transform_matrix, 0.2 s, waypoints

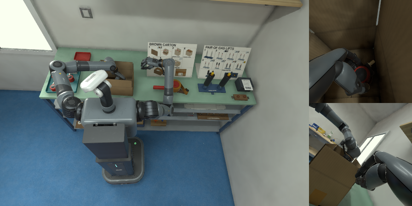R 524 -194 1027, 13 63 -76, 14 75 65, 0, tips 17 40 123, 24 52 125, 6 50 124, -13 51 121. L 452 2 876, -45 23 -87, -25 90 37, 46, tips 17 -15 124, 27 -80 125, 6 -77 125, -15 -72 121. Base. Camera -379 -156 2044, 49 -10 -86, -5 -100 8
right matrix: -0.982 0.139 0.128 0.524 0.189 0.750 0.634 -0.194 -0.008 0.647 -0.762 1.027; gripper: 0.000; thumb: 0.017 0.040 0.123; index: 0.024 0.052 0.125; middle: 0.006 0.050 0.124; ring: -0.013 0.051 0.121
left matrix: -0.858 -0.251 -0.447 0.452 -0.381 0.896 0.227 0.002 0.344 0.365 -0.865 0.876; gripper: 0.046; thumb: 0.017 -0.015 0.124; index: 0.027 -0.080 0.125; middle: 0.006 -0.077 0.125; ring: -0.015 -0.072 0.121
base: 0.000 0.000 0.000

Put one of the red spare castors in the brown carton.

right matrix: -0.982 0.137 0.129 0.524 0.188 0.750 0.634 -0.194 -0.010 0.647 -0.762 1.027; thumb: 0.017 0.043 0.123; index: 0.024 0.049 0.124; middle: 0.006 0.049 0.124
left matrix: -0.859 -0.254 -0.444 0.453 -0.381 0.897 0.225 0.002 0.341 0.363 -0.867 0.871; gripper: 0.031; thumb: 0.019 -0.031 0.122; index: 0.026 -0.069 0.124; middle: 0.006 -0.071 0.124
